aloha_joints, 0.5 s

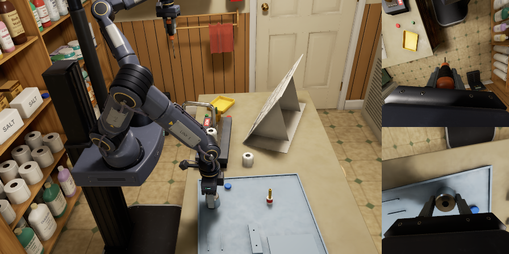R joints 19 33 5 113 -40 36 21, 407 -299 36, 0 0 -100, 6 100 0, 50. L joints -23 -28 -38 89 -37 105 45, 189 490 381, 0 -1 -100, -94 34 -1, 29. Torso joints 574. Base. Camera 489 -1055 867, -14 81 -57, 99 10 -10
[-0.396, -0.485, -0.663, 1.553, -0.650, 1.829, 0.785, 0.26, 0.338, 0.568, 0.090, 1.970, -0.693, 0.628, 0.370, 0.46, 0.574, 0.000, 0.000, 0.000]

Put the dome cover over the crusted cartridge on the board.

[-0.396, -0.485, -0.663, 1.552, -0.650, 1.830, 0.785, 0.00, 0.336, 0.570, 0.087, 1.969, -0.692, 0.628, 0.377, 0.58, 0.574, 0.000, 0.000, 0.000]
